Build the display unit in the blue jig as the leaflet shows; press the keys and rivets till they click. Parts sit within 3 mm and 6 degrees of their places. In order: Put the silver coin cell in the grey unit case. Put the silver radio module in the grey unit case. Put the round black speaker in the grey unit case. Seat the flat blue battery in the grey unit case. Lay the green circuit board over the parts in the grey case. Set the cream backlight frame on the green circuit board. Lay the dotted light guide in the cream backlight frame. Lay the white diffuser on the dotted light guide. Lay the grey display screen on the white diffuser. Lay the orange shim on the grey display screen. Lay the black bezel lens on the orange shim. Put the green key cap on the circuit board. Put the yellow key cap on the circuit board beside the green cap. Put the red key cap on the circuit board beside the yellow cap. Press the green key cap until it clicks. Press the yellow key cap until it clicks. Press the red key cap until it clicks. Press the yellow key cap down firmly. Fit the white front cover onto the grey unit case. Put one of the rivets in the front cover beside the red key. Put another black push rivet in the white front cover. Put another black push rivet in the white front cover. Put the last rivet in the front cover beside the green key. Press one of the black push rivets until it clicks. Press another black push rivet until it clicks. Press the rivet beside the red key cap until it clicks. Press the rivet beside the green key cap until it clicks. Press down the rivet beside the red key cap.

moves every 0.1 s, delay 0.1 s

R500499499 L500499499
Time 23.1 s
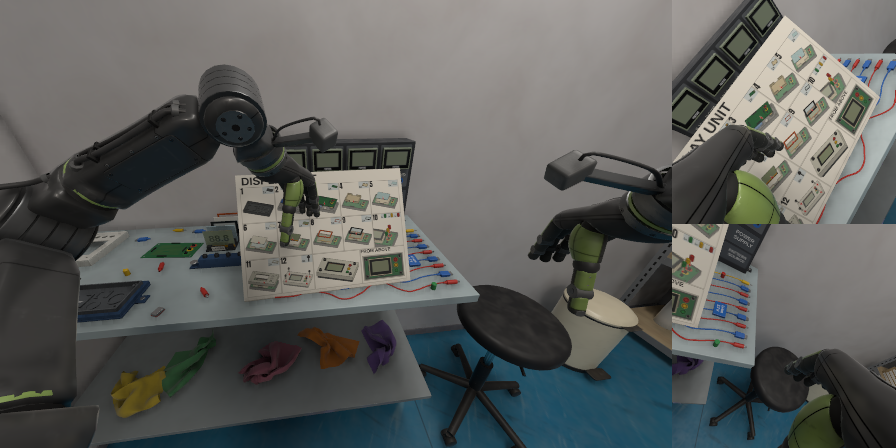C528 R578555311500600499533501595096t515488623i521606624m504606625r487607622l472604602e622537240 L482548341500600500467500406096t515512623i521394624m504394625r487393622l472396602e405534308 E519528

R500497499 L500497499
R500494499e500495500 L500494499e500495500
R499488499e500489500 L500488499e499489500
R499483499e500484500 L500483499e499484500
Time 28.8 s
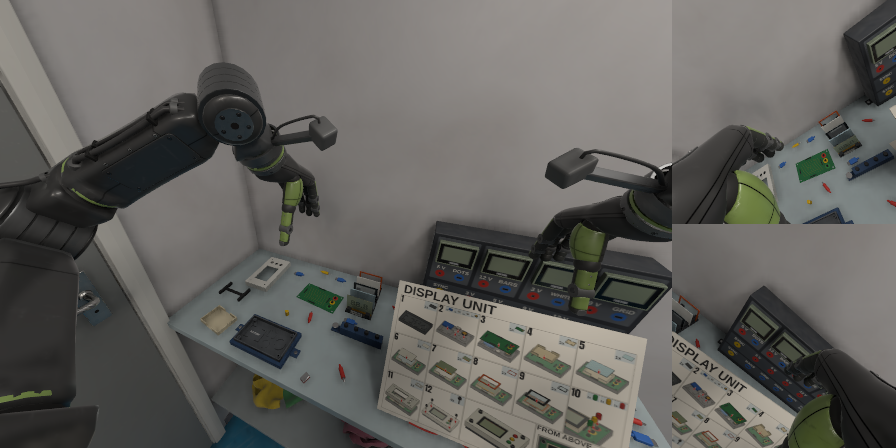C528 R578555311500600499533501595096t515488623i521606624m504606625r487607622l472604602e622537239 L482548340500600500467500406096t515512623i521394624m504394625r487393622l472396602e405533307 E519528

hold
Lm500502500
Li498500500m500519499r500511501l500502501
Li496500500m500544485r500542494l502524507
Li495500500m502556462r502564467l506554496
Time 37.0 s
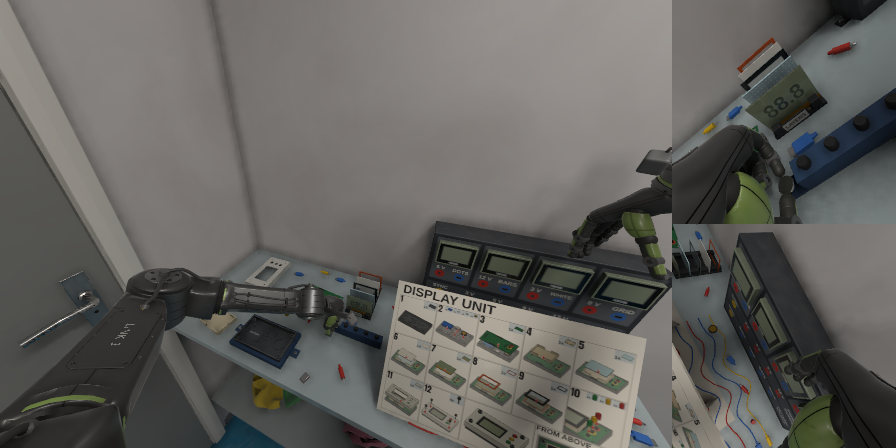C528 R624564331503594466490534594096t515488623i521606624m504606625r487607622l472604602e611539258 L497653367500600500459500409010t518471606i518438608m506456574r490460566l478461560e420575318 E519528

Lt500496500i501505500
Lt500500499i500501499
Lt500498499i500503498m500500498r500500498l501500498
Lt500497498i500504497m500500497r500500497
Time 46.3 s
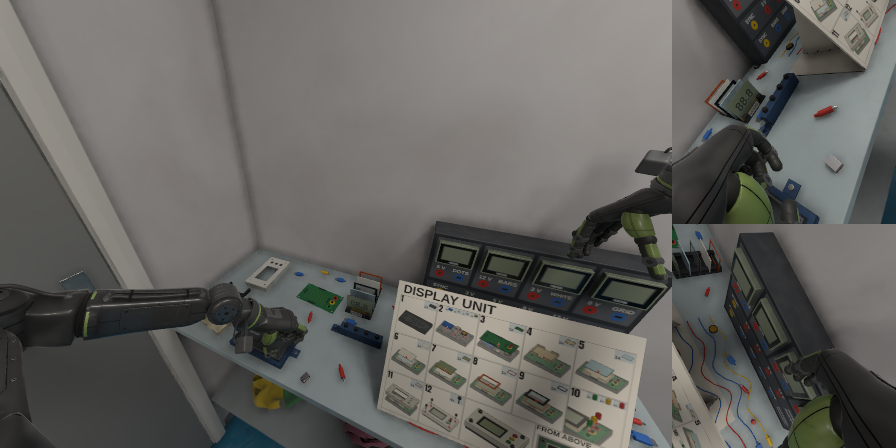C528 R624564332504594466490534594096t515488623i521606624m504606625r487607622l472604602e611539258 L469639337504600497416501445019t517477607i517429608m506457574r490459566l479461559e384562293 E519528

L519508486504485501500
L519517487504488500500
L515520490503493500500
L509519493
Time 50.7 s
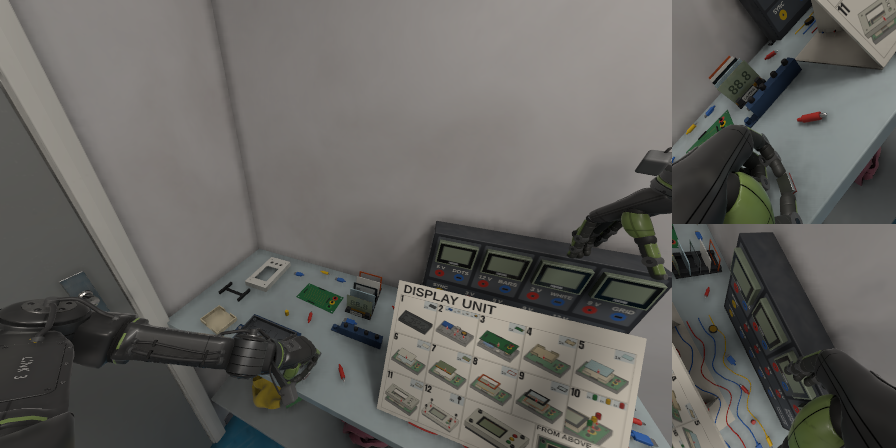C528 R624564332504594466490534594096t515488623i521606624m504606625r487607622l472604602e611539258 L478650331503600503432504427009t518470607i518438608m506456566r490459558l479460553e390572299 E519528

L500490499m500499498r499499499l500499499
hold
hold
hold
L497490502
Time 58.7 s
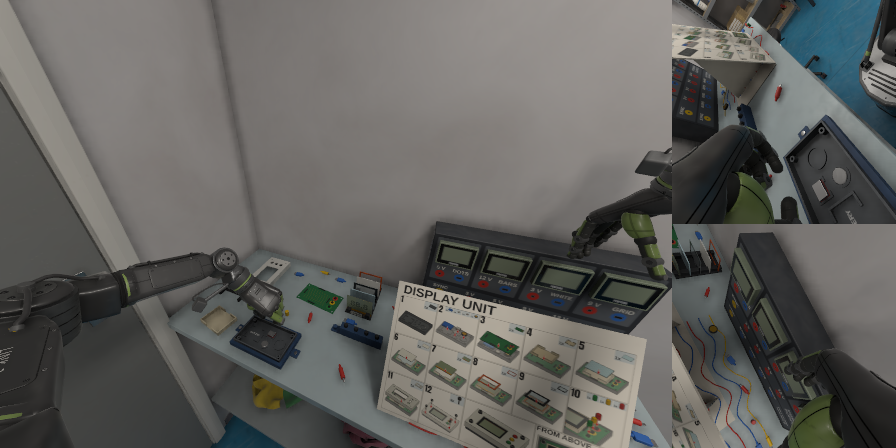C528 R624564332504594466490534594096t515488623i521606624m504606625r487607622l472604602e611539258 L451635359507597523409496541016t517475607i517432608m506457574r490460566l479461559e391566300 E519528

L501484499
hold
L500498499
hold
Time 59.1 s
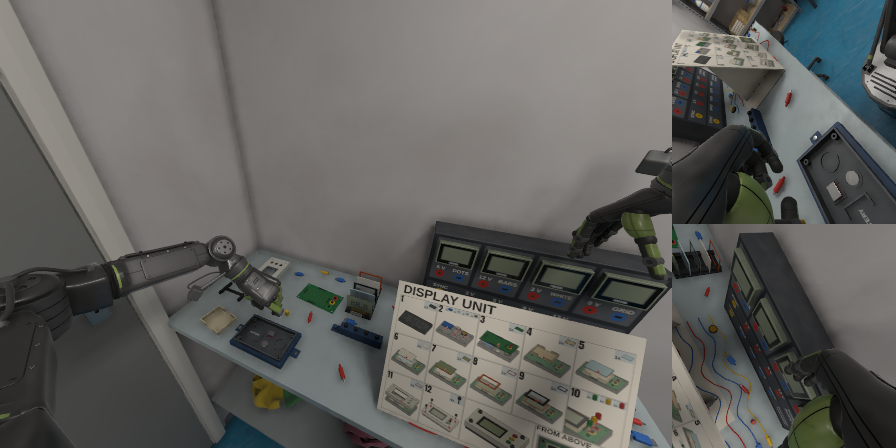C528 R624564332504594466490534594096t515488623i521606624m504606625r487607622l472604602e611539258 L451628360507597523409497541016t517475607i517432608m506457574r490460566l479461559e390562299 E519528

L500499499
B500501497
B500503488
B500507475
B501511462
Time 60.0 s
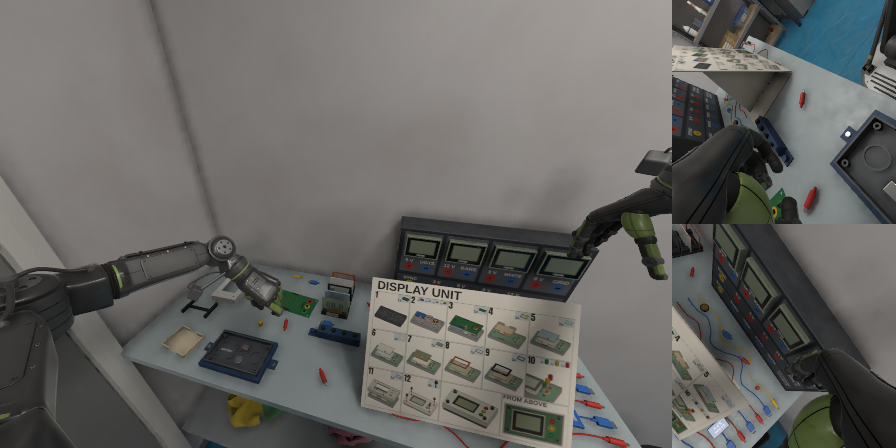C528 R624564332504594466490534594096t515488623i521606624m504606625r487607622l472604602e611539258 L451628360507597523409497541016t517475607i517432608m506457574r490460566l479461559e390563300 E519528

B502520427
B502520427
B502519429
B502518434
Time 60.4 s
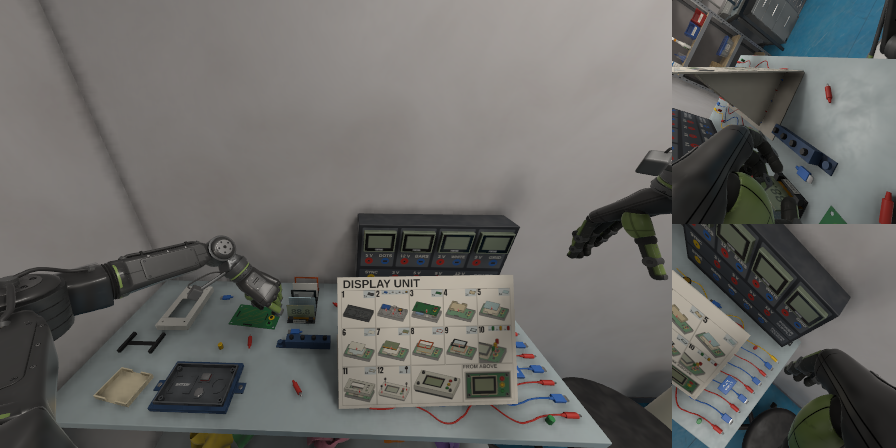C528 R624564332504594466490534594096t515488623i521606624m504606625r487607622l472604602e611539258 L451628360507597523409497541016t517475607i517432608m506457574r490460566l479461559e390563300 E519528

B502516442
B501514451
B501511461
B500507473
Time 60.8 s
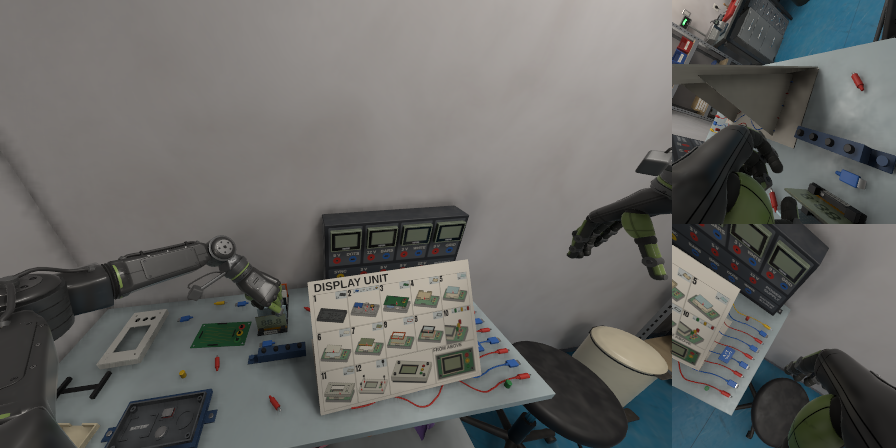C528 R624564332504594466490534594096t515488623i521606624m504606625r487607622l472604602e611539258 L451628360507597523409497541016t517475607i517432608m506457574r490460566l479461559e390562299 E519528

B500504487
hold
hold
hold
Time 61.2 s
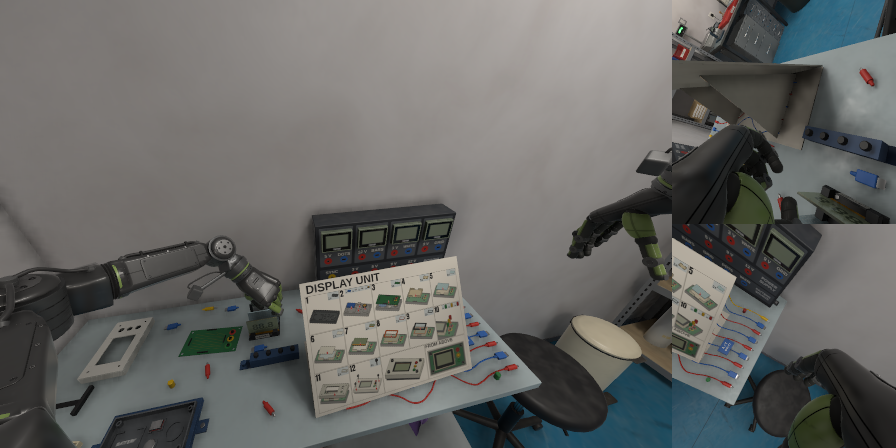C528 R624564332503594466490534594096t515488623i521606624m504606625r487607622l472604602e611539258 L451628360507597523409496541016t517475607i517432608m506457574r490460566l479461559e390562300 E519528

hold
hold
E510504
E533515
E566529
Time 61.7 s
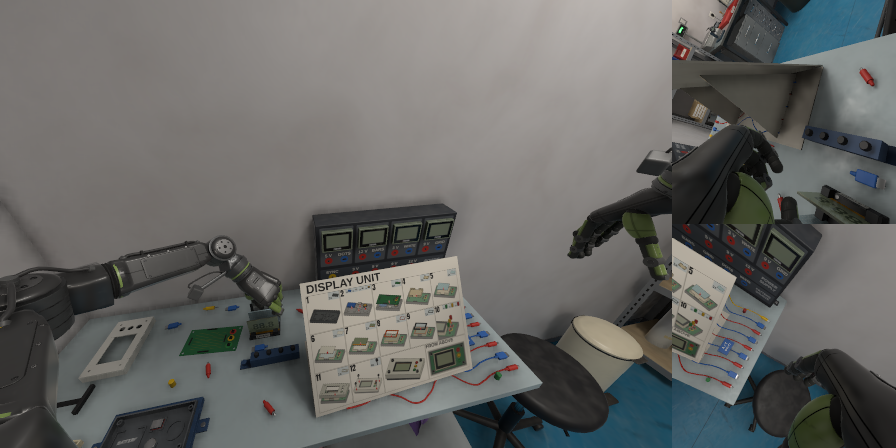C529 R626564329503594466492534594096t515488623i521606624m504606625r487607622l472604602e612539255 L454628361507597523410497543016t517475607i517432608m506457574r490460566l479461559e392562302 E521528

E598543
E619552
E626555
E616550
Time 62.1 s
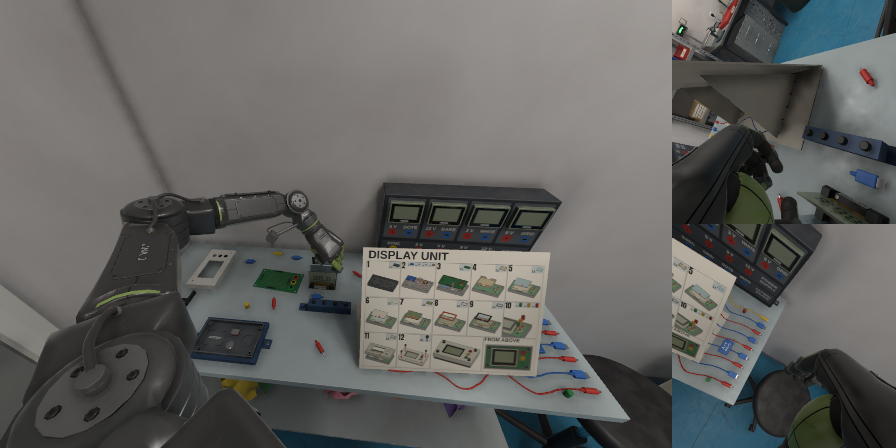C539 R658559269489594468531534589096t515488623i521606624m504606625r487607622l472604602e615534208 L514623368516597518435497576016t517475607i517432608m506457574r490460566l479461559e433558340 E545539

E590539
E555524
hold
hold
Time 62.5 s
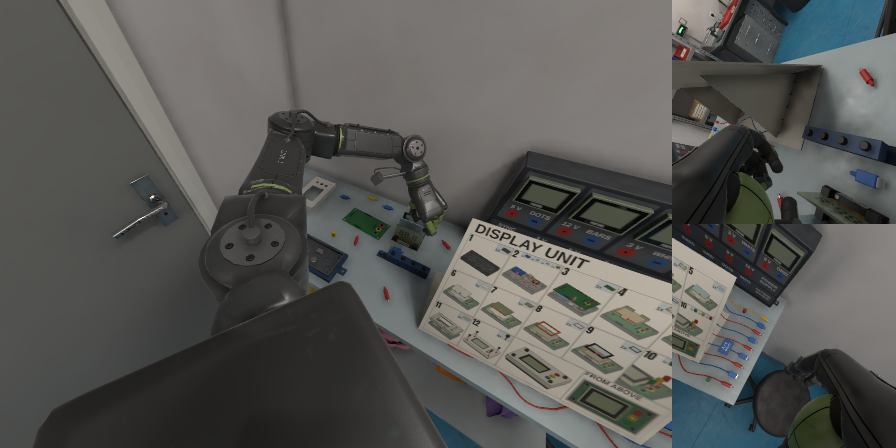C548 R663555212478594474560534572096t515488623i521606624m504606625r487607622l472604602e602530170 L563620356521597511466497594016t517475607i517432608m506457574r490460566l479461559e477554358 E565548

hold
hold
hold
hold
L502499499499497500500t499505499i499495499
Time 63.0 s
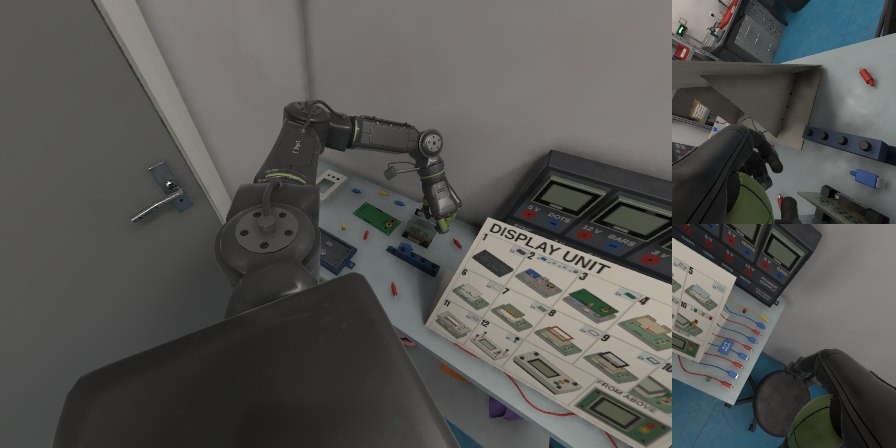C549 R663555207477594475563534570096t515488623i521606624m504606625r487607622l472604602e600530167 L567619354522597511469497595016t517475607i517432608m506457574r490460566l479461559e482553359 E567549

L505500499498492501500
L507500500497488502500
L509501500496486503500
L510501500496484503500
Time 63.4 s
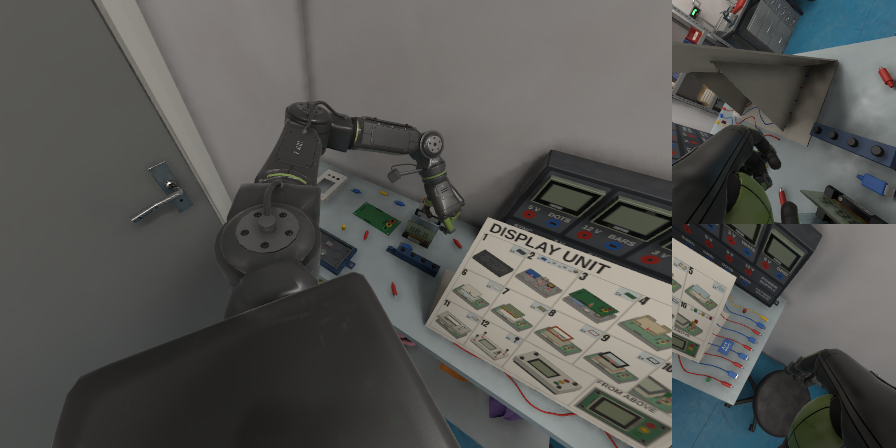C549 R663555207477594475563534570096t515488623i521606624m504606625r487607622l472604602e600530167 L571620354517598509454500589023t517479606i516427607m506457574r490460566l479461559e483554359 E567549

L511501500496483502500
L511500500496483502500
L511500500496483503500
L511501500496484502500
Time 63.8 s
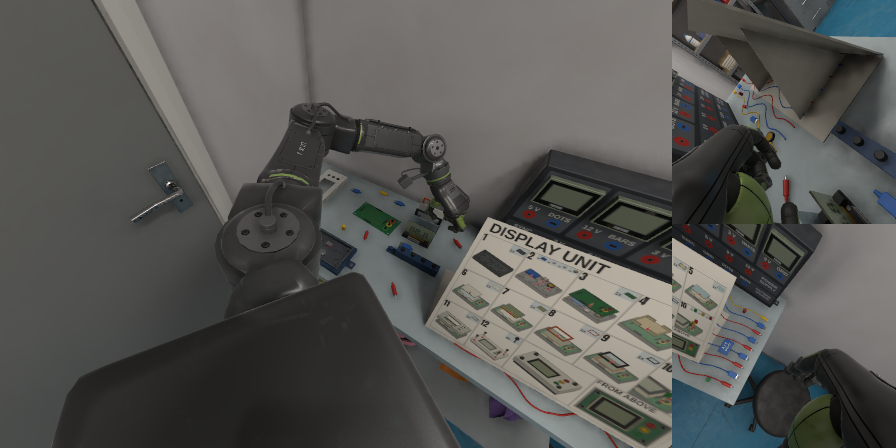C549 R663555207477594475563534570096t515488623i521606624m504606625r487607622l472604602e600530167 L576621354511599506433503574023t517480606i516427607m506457574r490460566l479461559e485554358 E567549

L510502501496485502500
L510504501497489502500
L509505500499494501500e511499499
L505503499500497500500
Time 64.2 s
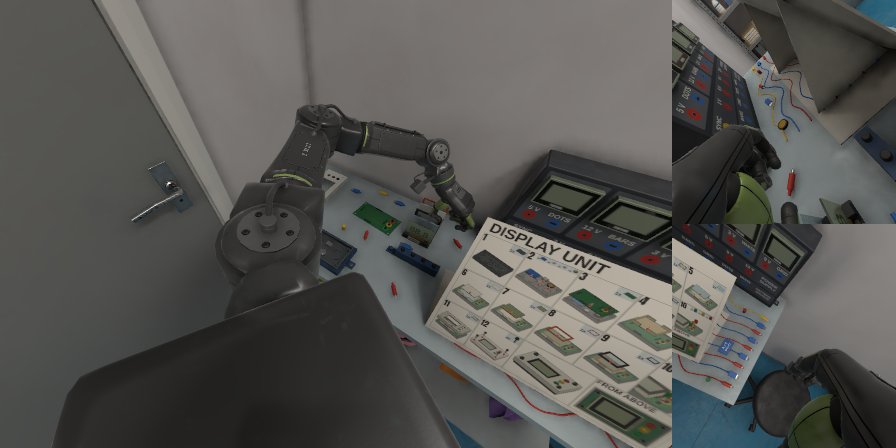C549 R663555207477594475563534570096t515488623i521606624m504606625r487607622l472604602e600530167 L580623355507600503422504562023t517480606i516427607m506457574r490460566l479461559e487555358 E567549

hold
hold
hold
L509502494
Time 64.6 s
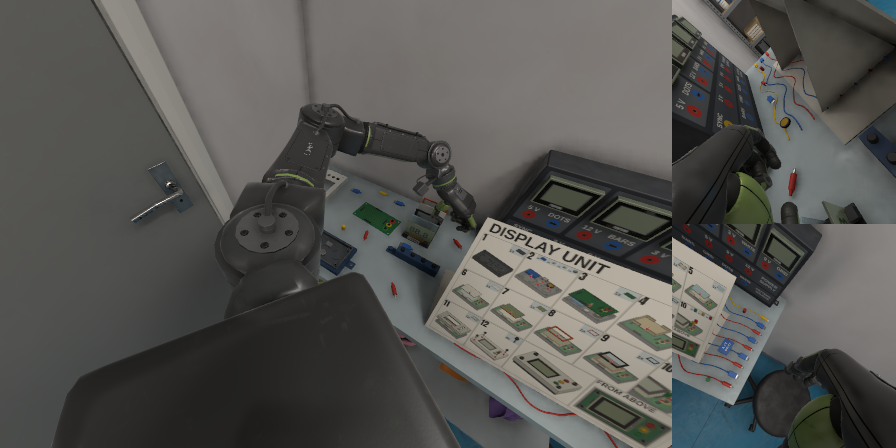C549 R663555207477594475563534570096t515488623i521606624m504606625r487607622l472604602e600530167 L580624355507600503421504561024t517480606i516427607m506457574r490460566l479461559e489554358 E567549

L520506488
L528508483
L533509480
L532510478
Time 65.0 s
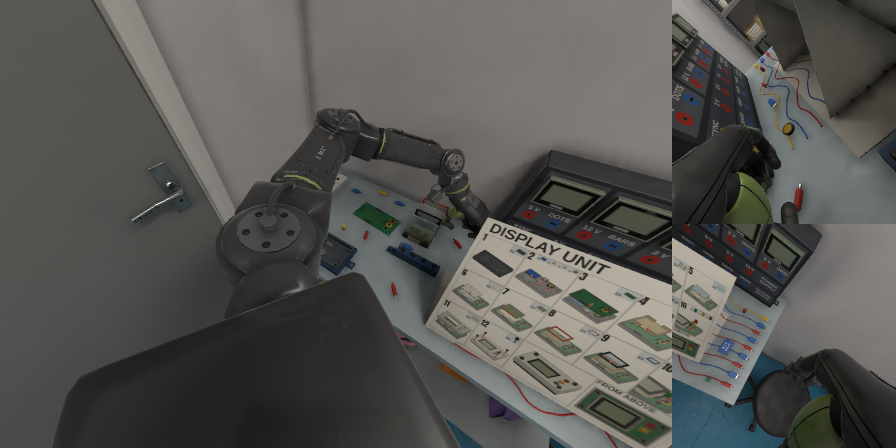C549 R663555207477594475563534570096t515488623i521606624m504606625r487607622l472604602e599530167 L592627348507600503421504561024t517480606i516427607m506457574r490460566l479461559e500557356 E567549

L528509478e531504490
L526508479
L525507480
L525508479
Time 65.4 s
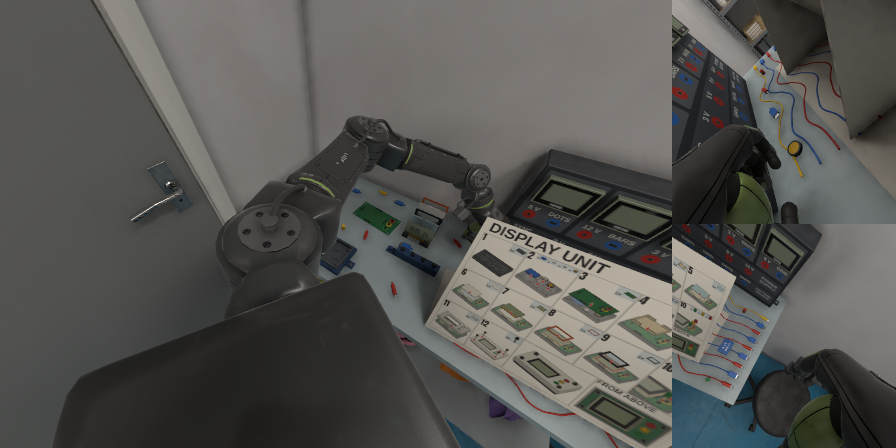C549 R663555207477594475563534570096t515488623i521606624m504606625r487607622l472604602e599530167 L605632339507600503421504561024t517480606i516427607m506457574r490460566l479461559e513559352 E567549

L526508479
L526509480
L525510481
L518511485e522509483
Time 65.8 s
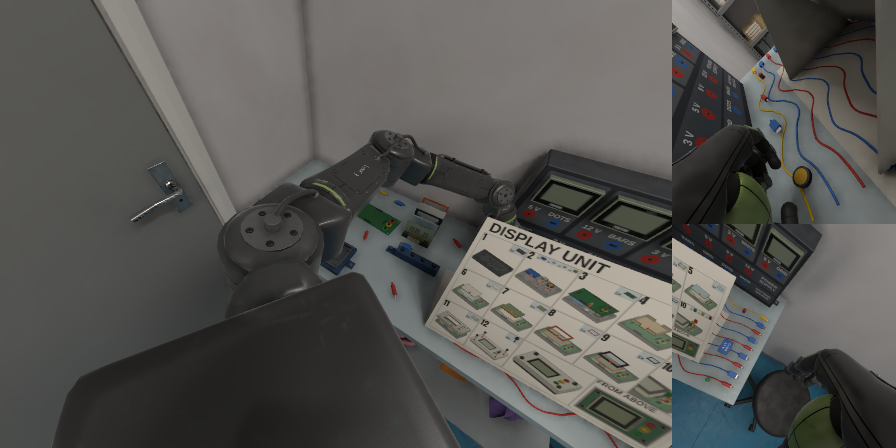C549 R663555207477594475563534570096t515488623i521606624m504606625r487607622l472604602e599530167 L616636331507600503421504561024t517480606i516427607m506457574r490460566l479461559e524564344 E567549

L509512491e514508488
L503508496
hold
hold
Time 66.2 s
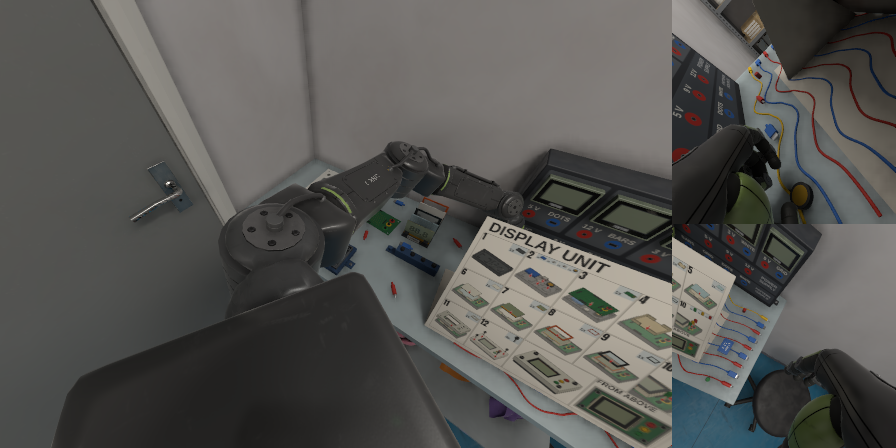C549 R662554207477594475563534570096t515488623i521606624m504606625r487607622l472604602e599530167 L619640328507600503421504561024t517480606i516427607m506457574r490460566l479461559e528566341 E567549

hold
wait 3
L498498501
hold
hold
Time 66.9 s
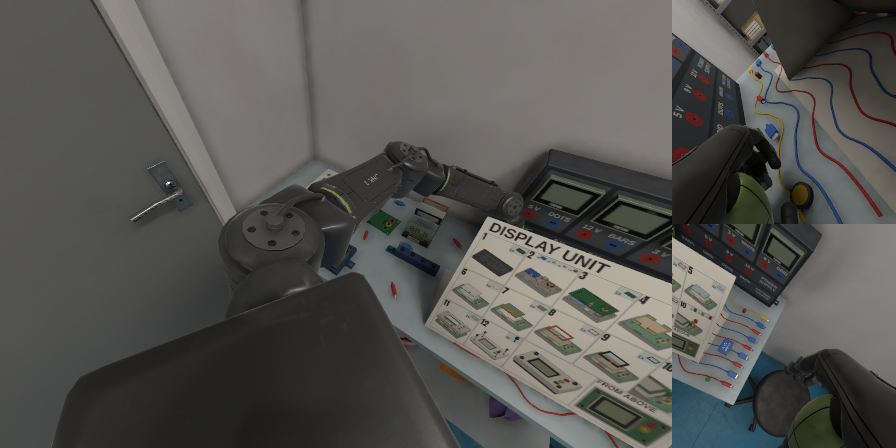C549 R662555207477594475563534570096t515488623i521606624m504606625r487607622l472604602e599530167 L619640329507600503421504561024t517480606i516427607m506457574r490460566l479461559e528565342 E567549

hold
L498507500
L497514501
L497515500
L498511500
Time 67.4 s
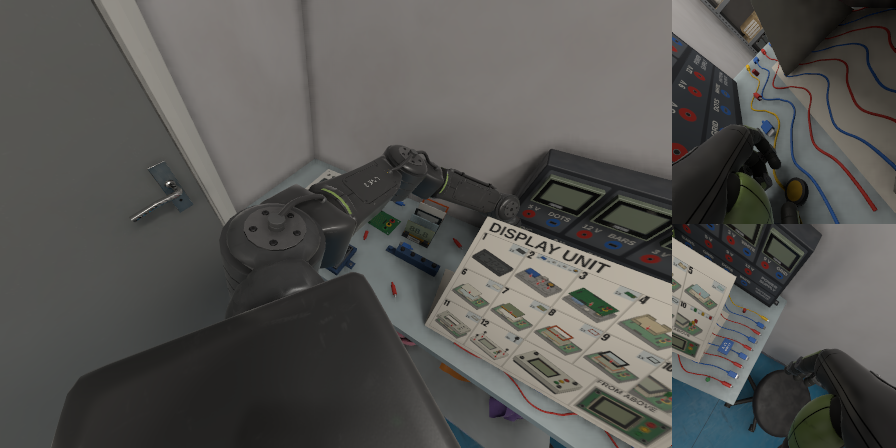C549 R663555207477594475563534570096t515488623i521606624m504606625r487607622l472604602e599530167 L619644329507600503421504561024t517480606i516427607m506457574r490460566l479461559e528569340 E567549

L498509500
L498506500
L498503500t500500501
hold
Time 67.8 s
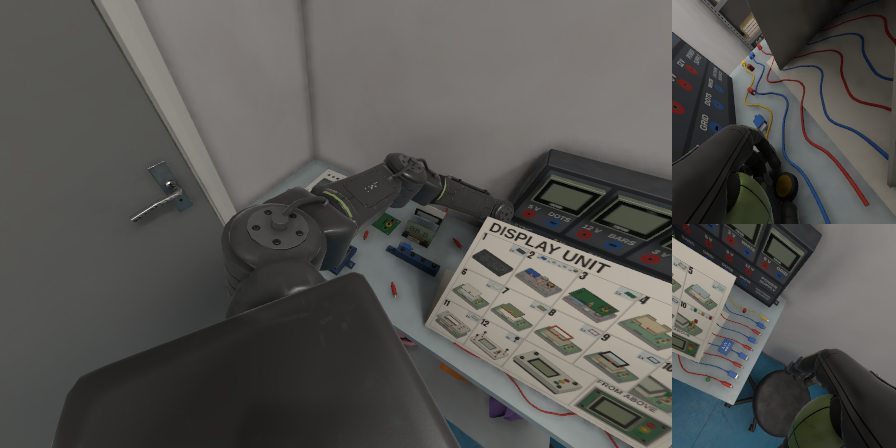C549 R663554207477594475563534570096t515488623i521606624m504606625r487607622l472604602e599530167 L619647329508600503421504561023t516479606i516427607m506457574r490460566l479461559e528571340 E567549

hold
L499501499i500500501
L499500499t501496501i501504501
hold
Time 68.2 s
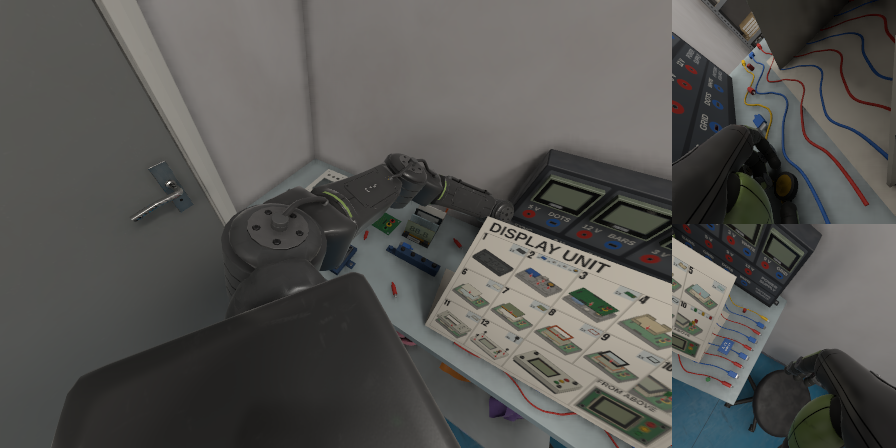C549 R663555207477594475563534570096t515488623i521606624m504606625r487607622l472604602e599530168 L619647329507600503421504561023t516479606i517427607m506457574r490460566l479461559e529571340 E567549

L498500500t501495500i501505500
Li500505500
Li500505500
Li500505500
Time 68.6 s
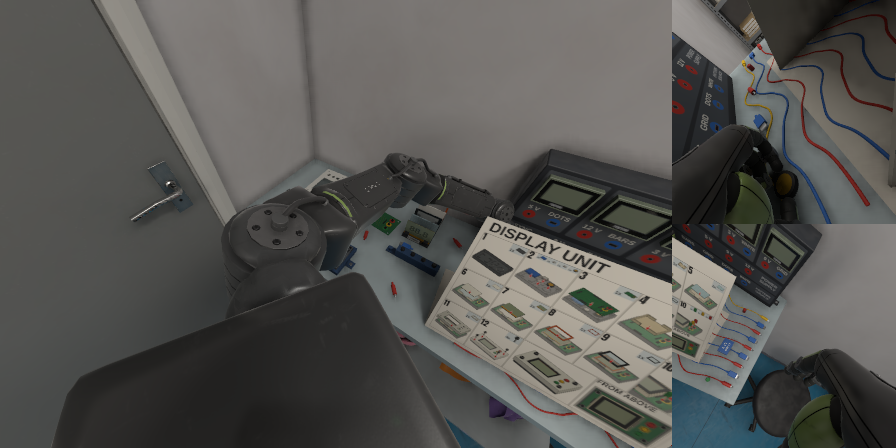C549 R663555207477594475563534570096t515488623i521606624m504606625r487607622l472604602e599530167 L619647329507600503421504561015t517475606i517433608m506457574r490460566l479461559e528571340 E567549

Lt500498500i500505500
Lt500501500i500501500
Lt500498500i500502499m500500498r500500499l500500499
Lt500498499m500500497r500500497l500500497
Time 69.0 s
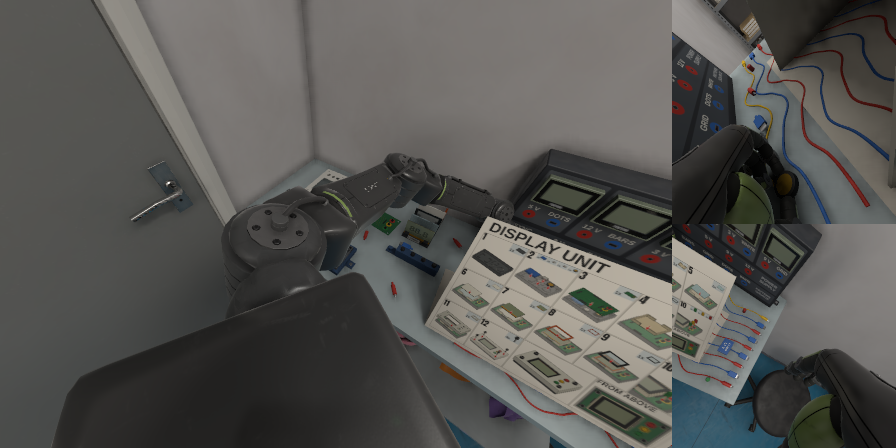C549 R663555207477594475563534570096t515488623i521606624m504606625r487607622l472604602e599530167 L619647329507600503421504561014t517474606i518435608m506457574r490460565l479461559e528571340 E567549

Lt500496500i500504499m500500497l501500497
Lm500500497r500500497
L499498499i501505499m500500497r500500497l501499498
L499493500m500500497l500500498
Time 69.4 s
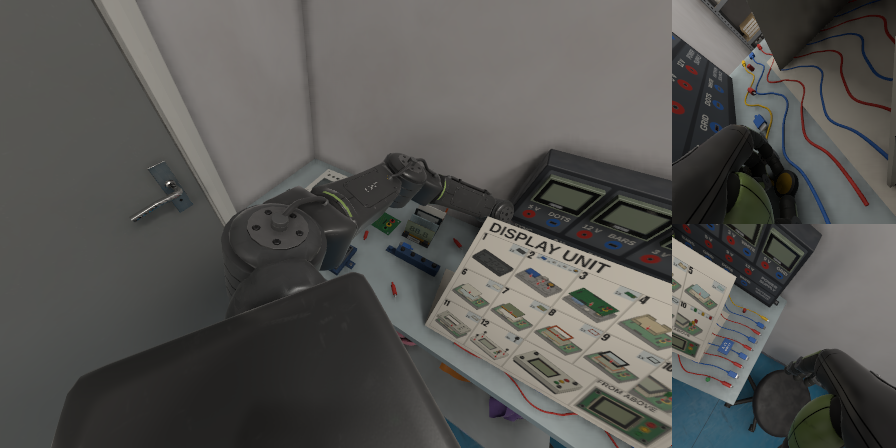C549 R663554207477594475563534570096t515488623i521606624m504606625r487607622l472604602e599530167 L619647329507600503421504561012t517473607i517435608m506457570r490460562l479461556e528571340 E567549

L499486500
L499480500t501497498m500500497r500499497l500500498
L498478499e500485504
L498485499
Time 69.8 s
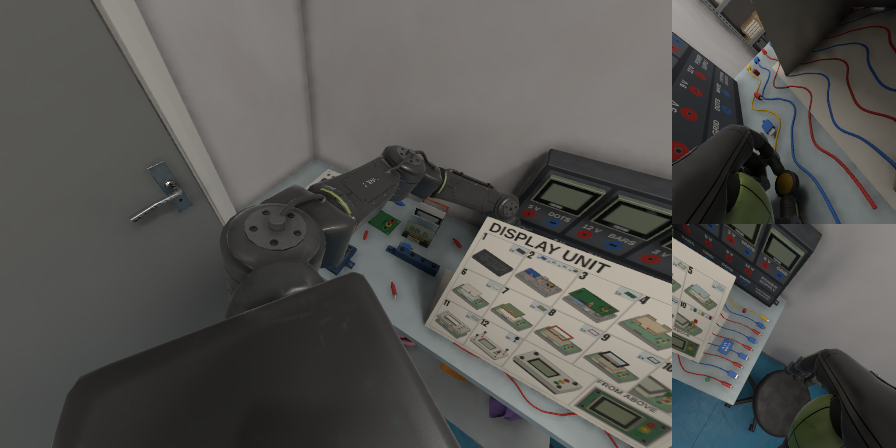C549 R662555207477594475563534570096t515488623i521606624m504606625r487607622l472604602e599530167 L618640329507600503421504561012t518473607i518435608m506456566r490459559l479460554e527566342 E567549

Lt499497498m500499498r500499499l500499499
hold
hold
L494493504
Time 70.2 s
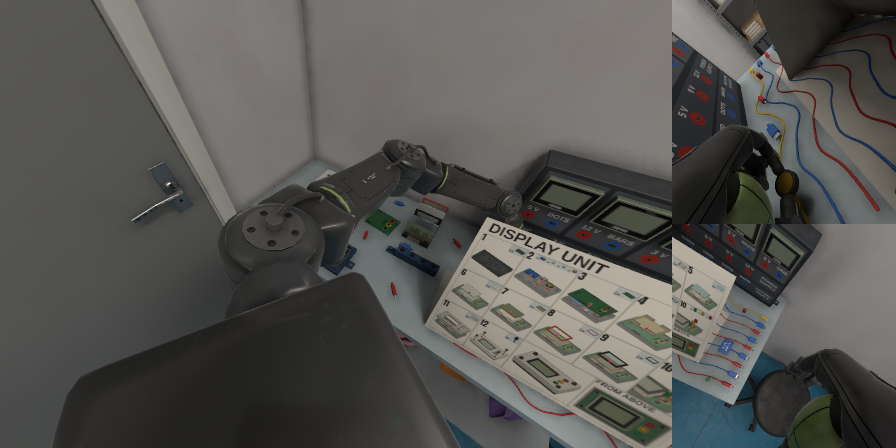C549 R663555207477594475563534570096t515488623i521606624m504606625r487607622l472604602e599530167 L618639329507600503421504561013t518472607i518435608m506456565r490458558l478460553e527565342 E567549

L488487508
L483484511
L479485513
L476487517
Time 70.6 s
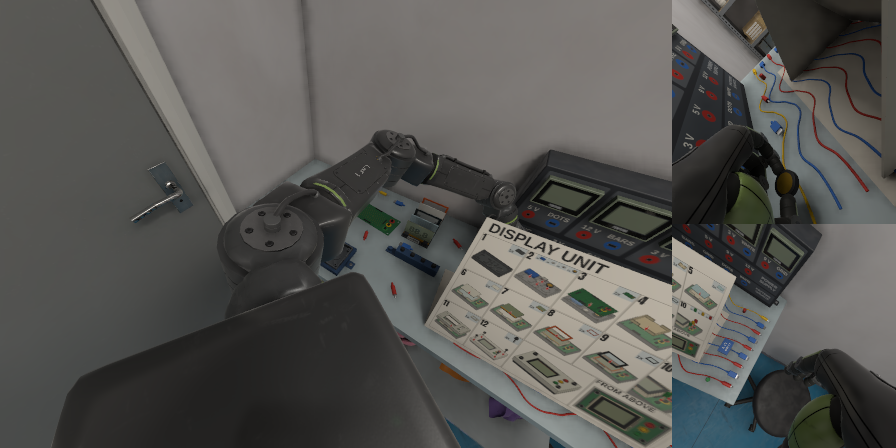C549 R662555207477594475563534570096t515488623i521606624m504606625r487607622l472604602e599530167 L613634333508600503421504561013t517472607i518435608m506455564r490458558l478459553e522562346 E567549

L473488519
L472489519e476492512
L472489520e476492511
L472489520e476495510
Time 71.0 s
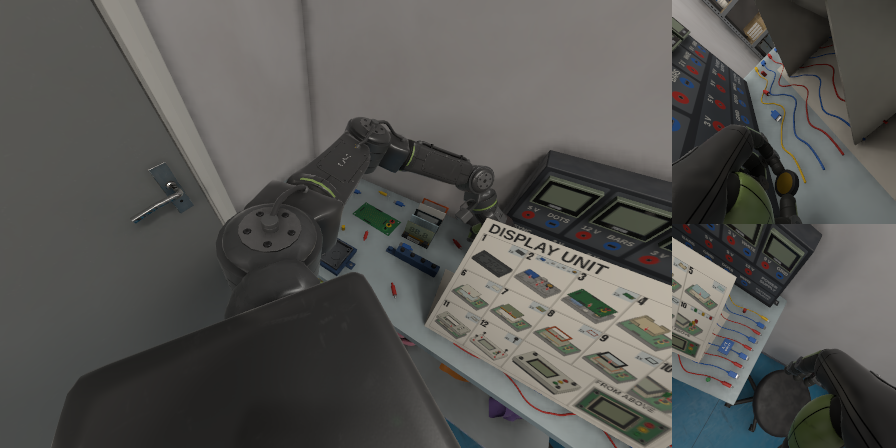C549 R663555207477594475563534570096t515488623i521606624m504606625r487607622l472604602e599530167 L600629343508600503421504561013t517472607i518435608m506455564r490458558l478459553e508557354 E567549

L471490520e474496508
L472488520e476495507
L473490519
L477493515
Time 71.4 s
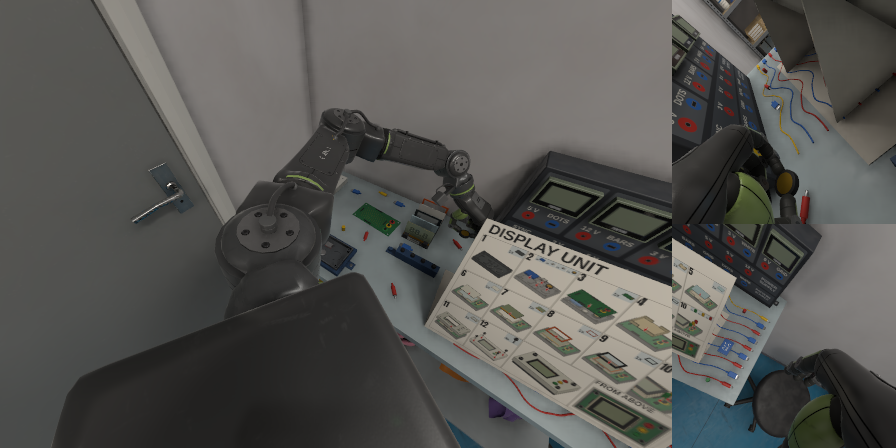C549 R663555207477594475563534570096t515488623i521606624m504606625r487607622l472604602e600530167 L588625352508600503421504561013t517472607i518435608m506455564r490458558l478459553e496555357 E567549

L483492511
L491496506
L497498501
hold
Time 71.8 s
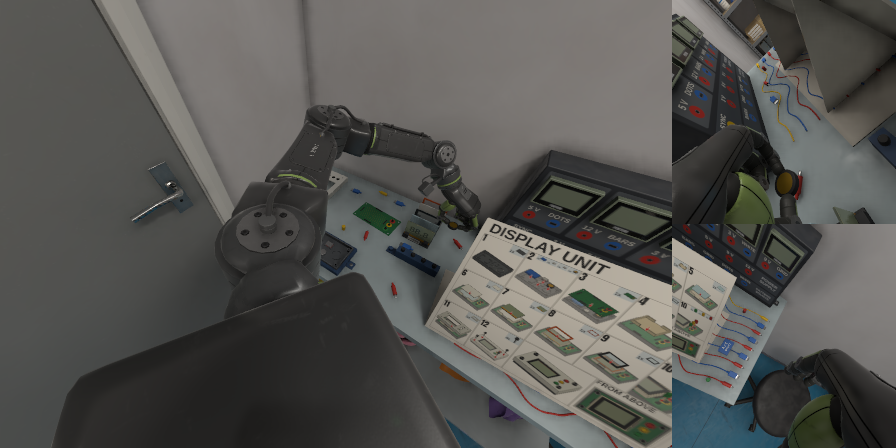C549 R663555207477594475563534570096t515488623i521606624m504606625r487607622l472604602e600530167 L584623355508600503421504561013t517472607i518435608m506455564r490458558l478459553e492555358 E567549

hold
hold
hold
B500499503
B500497512
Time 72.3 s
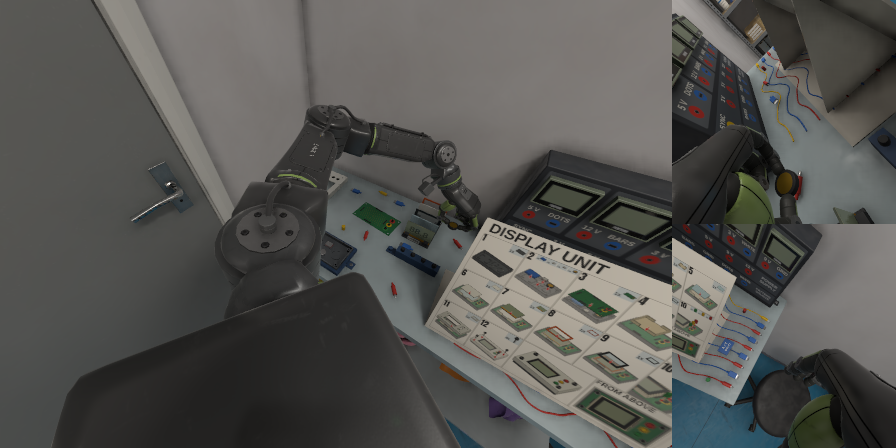C549 R663555207477594475563534570096t515488623i521606624m504606625r487607622l472604602e599530167 L584623355507600503421504561013t517472607i518435608m506455564r490458558l478459553e492555358 E567549

B499494525
B499490539
B499487550
B498484559
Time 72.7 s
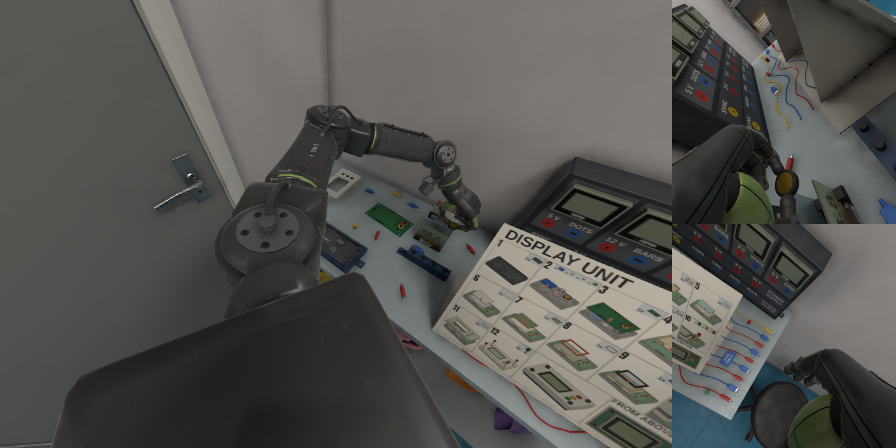C549 R663555207477594475563534570096t515488623i521606624m504606625r487607622l472604602e598530165 L584623355507600503421504561013t517472607i518435608m506455564r490458558l478459553e494555358 E567549

B498483565
B499482570
B499481574
B498481573
